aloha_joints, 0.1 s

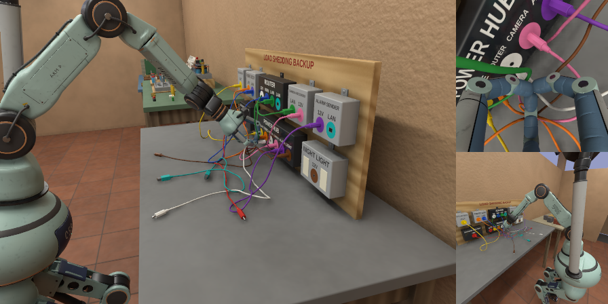R joints -15 30 99 -102 23 -76, 651 92 71, 72 -17 -67, -69 -13 -71, 2, tips 0 -6 131, 8 4 134, -10 4 134. Torso joints 171. Base. Camera 319 -869 424, 22 91 -35, 97 -25 -4
[-0.265, 0.521, 1.730, -1.773, 0.400, -1.330, 0.01, 0.000, -0.006, 0.131, 0.008, 0.004, 0.134, -0.010, 0.004, 0.134, 0.171, 0.000, 0.000, 0.000]

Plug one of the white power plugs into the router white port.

[-0.265, 0.521, 1.729, -1.773, 0.401, -1.329, 0.00, 0.000, -0.002, 0.128, -0.004, -0.002, 0.124, 0.001, -0.001, 0.125, 0.171, 0.000, 0.000, 0.000]
